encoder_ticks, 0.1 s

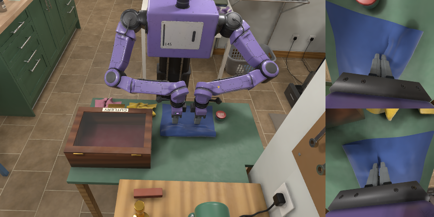R joints 41 20 115 106 -88 -129 27, 398 -16 31, 0 0 -100, -100 1 0, 8. L joints 57 40 99 115 -84 -108 17, 398 98 32, 0 0 -100, 100 0 0, 6. Torso joints 833. Base. Camera 1150 -117 931, -68 3 -73, 0 100 4
2511,2274,3353,3249,1051,578,2353,8,2700,2502,3170,3351,1097,824,2245,6,833,0,0,2048

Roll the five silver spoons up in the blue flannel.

2511,2287,3335,3306,1085,544,2423,14,2705,2533,3159,3418,1105,814,2288,14,834,0,0,2048
